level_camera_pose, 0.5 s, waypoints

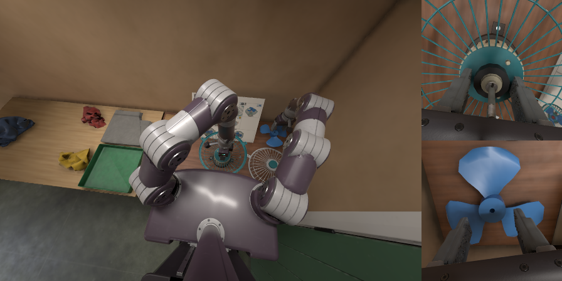R 439 786 482, 0 100 0, -100 0 -3, 63. L 68 763 301, 0 100 0, 11 0 99, 58. Base. Camera 870, 0 89 45, 100 0 0
R610697370500600500400500497063 L517691325500600500511500599058 B500500500

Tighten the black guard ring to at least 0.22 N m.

L517691325500600500419500558058
